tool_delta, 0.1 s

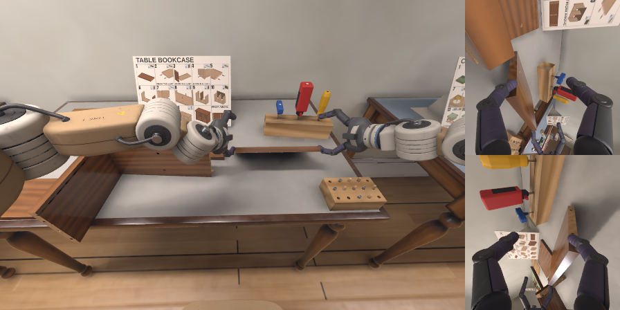R 286 356 470, -37 50 78, 5 85 -52, 83, tips 0 -49 146, 0 51 147. L 0 356 465, 33 51 80, 2 -85 53, 83, tips 0 49 146, 0 -51 147. Base. Head 0 44. Camera 508, 0 70 72, 100 0 0

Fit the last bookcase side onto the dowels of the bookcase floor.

R486469488501497504484t500500500i500491500 L486530487499498495482t500501500i500511500 B500500500
